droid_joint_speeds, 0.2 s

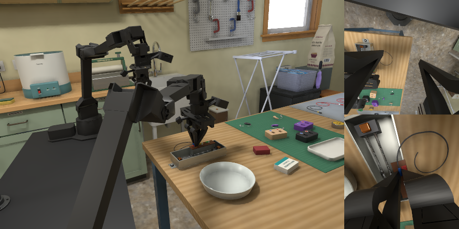R joints 49 42 50 1 88 42, 416 -54 44, 1 2 -100, -13 99 2, 3. L joints 62 21 57 -2 102 59, 279 72 192, 3 1 -100, 5 100 1, 66. Camera 162 -684 382, 26 91 -33, 95 -29 -7

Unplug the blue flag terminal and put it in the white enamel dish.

[0.00, 0.00, -0.02, 0.00, 0.02, 0.00, 1.00, 0.00, 0.00, 0.00, 0.00, 0.00, 0.00, 0.00]
